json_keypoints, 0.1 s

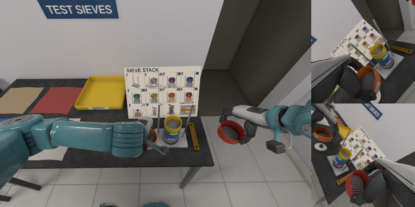R 354 -261 1050, 0 0 -100, 93 37 0, 73, tips 15 5 124, 21 92 126, 4 92 126. L 362 33 983, 0 -1 -100, -99 12 0, 72, tips 15 -3 125, 21 -91 126, 4 -91 125. Base. Head 0 48. Camera 120 0 1447, 67 0 -74, 0 -100 0
{"right": {"points": [354.6, -260.9, 1170.5, 311.2, -277.9, 1050.6, 397.2, -243.7, 1050.3], "thumb": [15.5, 4.8, 124.2], "index": [20.7, 92.3, 125.9], "middle": [4.5, 92.3, 125.8]}, "left": {"points": [361.8, 33.5, 1103.3, 316.1, 38.2, 983.2, 407.9, 27.4, 983.5], "thumb": [15.2, -3.3, 124.5], "index": [20.9, -90.8, 125.7], "middle": [3.6, -90.7, 124.9]}, "base": [0.0, 0.0, 0.000], "head": [0.001, 0.839]}

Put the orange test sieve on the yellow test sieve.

{"right": {"points": [354.6, -261.1, 1170.6, 318.1, -275.4, 1050.7, 390.3, -246.6, 1050.5], "thumb": [16.6, 27.9, 122.3], "index": [19.7, 77.1, 126.5], "middle": [5.4, 82.7, 124.8]}, "left": {"points": [350.0, -0.6, 1111.1, 311.7, 2.5, 991.0, 389.0, -3.8, 991.2], "thumb": [15.5, -24.3, 123.7], "index": [20.8, -79.0, 126.1], "middle": [4.0, -81.2, 124.1]}, "base": [-0.1, -0.2, 0.000]}
